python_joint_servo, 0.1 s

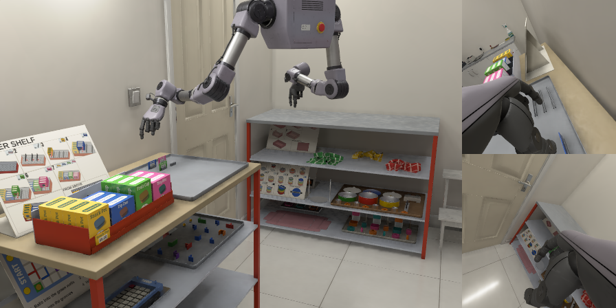R joints -18 0 123 -19 -73 30, 360 -321 219, 0 0 -100, 87 -50 0, 31, tips 15 15 124, 23 77 125, 5 43 74, -11 40 66, -27 38 59. L joints -4 31 88 -3 -99 128, 330 583 166, 13 8 -99, 60 -80 1, 44, tips 15 -6 124, 24 -87 126, 5 -43 75, -11 -40 66, -27 -38 60. Torso joints 737. Base. Camera -1459 1372 558, 80 -55 -25, -57 -82 -1
right.servo_j([-0.317, -0.006, 2.154, -0.326, -1.275, 0.526])
right.gripper.move(0.031)
right.move_thumb(0.015, 0.015, 0.124)
right.move_index(0.023, 0.077, 0.125)
right.move_middle(0.005, 0.043, 0.074)
right.move_ring(-0.011, 0.040, 0.066)
right.move_little(-0.027, 0.038, 0.059)
left.servo_j([-0.073, 0.543, 1.528, -0.049, -1.725, 2.228])
left.gripper.move(0.044)
left.move_thumb(0.015, -0.006, 0.124)
left.move_index(0.024, -0.087, 0.126)
left.move_middle(0.005, -0.043, 0.075)
left.move_ring(-0.011, -0.040, 0.066)
left.move_little(-0.027, -0.038, 0.060)
torso.move(0.737)
base.move(0.000, 0.000, 0.000)

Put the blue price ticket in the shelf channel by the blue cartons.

right.servo_j([-0.317, -0.004, 2.155, -0.325, -1.276, 0.527])
right.move_thumb(0.015, 0.014, 0.124)
right.move_ring(-0.011, 0.040, 0.065)
left.servo_j([-0.066, 0.523, 1.503, -0.068, -1.705, 2.227])
left.move_thumb(0.015, -0.005, 0.124)
left.move_index(0.024, -0.088, 0.126)
left.move_ring(-0.011, -0.040, 0.067)
